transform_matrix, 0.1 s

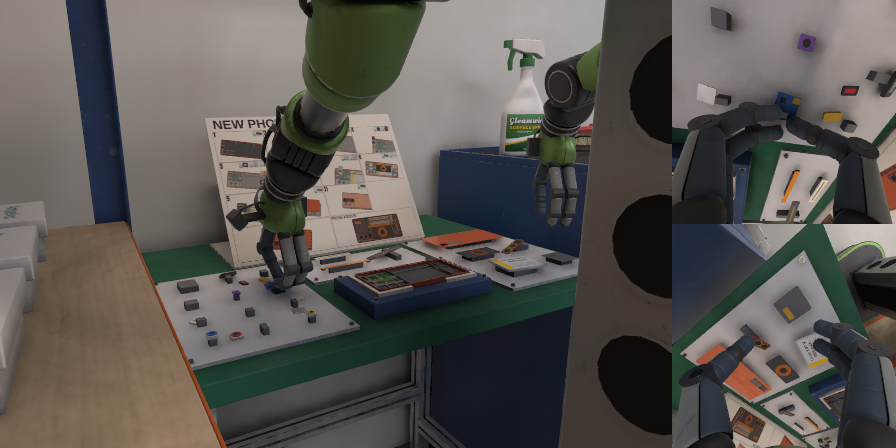R 298 -291 87, 0 0 -100, -87 50 0, 65, tips 0 -42 146, 12 40 147, -12 40 147. L 385 183 13, 5 1 -100, 99 14 5, 3, tips 0 11 130, 12 -11 131, -12 -7 130. Base. Camera -282 428 271, 87 -44 -23, -46 -89 -2
right matrix: -0.501 -0.866 0.002 0.298 -0.866 0.501 0.000 -0.291 -0.001 -0.001 -1.000 0.087; gripper: 0.065; thumb: 0.000 -0.042 0.146; index: 0.012 0.040 0.147; middle: -0.012 0.040 0.147
left matrix: -0.137 0.989 0.054 0.385 0.991 0.137 0.008 0.183 0.001 0.054 -0.999 0.013; gripper: 0.003; thumb: 0.000 0.011 0.130; index: 0.012 -0.011 0.131; middle: -0.012 -0.007 0.130
base: 0.000 0.000 0.000

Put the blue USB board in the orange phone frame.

right matrix: -0.501 -0.866 0.002 0.298 -0.866 0.501 0.000 -0.292 -0.001 -0.001 -1.000 0.087; middle: -0.012 0.040 0.146
left matrix: -0.137 0.989 0.055 0.385 0.991 0.137 0.008 0.183 0.001 0.056 -0.998 0.026; gripper: 0.000; thumb: 0.000 0.008 0.128; index: 0.012 -0.008 0.130
